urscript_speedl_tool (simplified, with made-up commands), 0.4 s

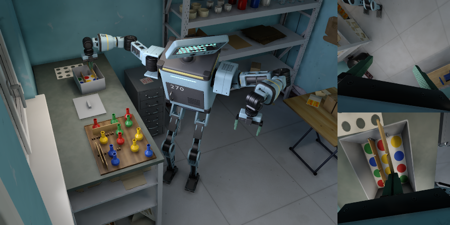R -557 1231 2005, -2 100 4, 88 0 47, 2. L 461 1114 1212, 0 100 0, 93 0 -38, 110. Base. Camera 1376, 2 64 77, 100 -3 0

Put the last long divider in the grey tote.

right: speedl(in_tool([0.001, 0.000, 0.076, 0.00, -0.07, 0.00]), a=5)
right: rq_move(254)
left: speedl(in_tool([0.000, 0.000, 0.000, 0.00, 0.00, 0.00]), a=5)
left: rq_move(0)
set_base([0.000, 0.000, 0.000])
